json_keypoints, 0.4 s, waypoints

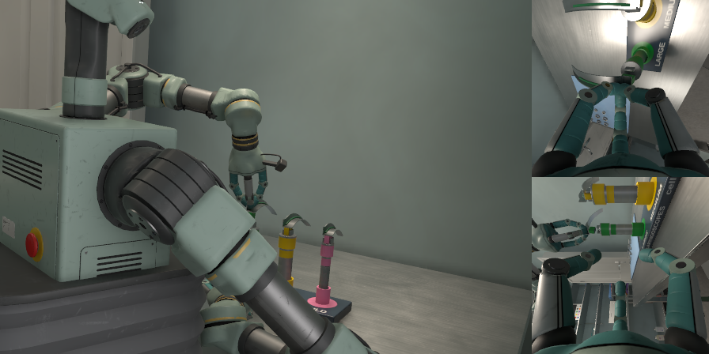R 407 63 101, 70 71 0, -36 36 -86, 62, tips 0 -39 147, 34 19 146, -34 20 147. L 560 214 227, 31 14 -94, -59 -75 -31, 0, tips 0 5 145, 5 -3 146, -8 -4 145. Base. Camera -399 -876 520, 67 73 -16, 74 -66 8
{"right": {"points": [322.4, -22.7, 100.3, 421.5, 48.0, 136.1, 392.2, 77.2, 65.1], "thumb": [0.0, -39.0, 146.6], "index": [34.0, 19.2, 146.5], "middle": [-33.9, 19.7, 146.5]}, "left": {"points": [522.5, 197.2, 339.4, 554.3, 206.6, 223.6, 566.1, 221.5, 229.8], "thumb": [0.0, 4.5, 144.6], "index": [4.7, -3.3, 145.7], "middle": [-7.8, -4.3, 145.0]}, "base": [0.0, 0.0, 0.000]}

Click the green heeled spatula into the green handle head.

{"right": {"points": [322.7, -22.8, 101.0, 421.6, 48.3, 136.5, 391.7, 77.4, 64.9], "thumb": [0.0, -39.6, 146.8], "index": [33.6, 19.0, 146.8], "middle": [-34.4, 20.1, 147.0]}, "left": {"points": [509.9, 189.4, 321.8, 539.9, 187.7, 200.7, 577.9, 237.5, 228.8], "thumb": [0.0, -25.7, 118.7], "index": [-31.8, 18.5, 102.3], "middle": [29.9, 17.5, 104.7]}, "base": [0.1, 0.0, 0.000]}
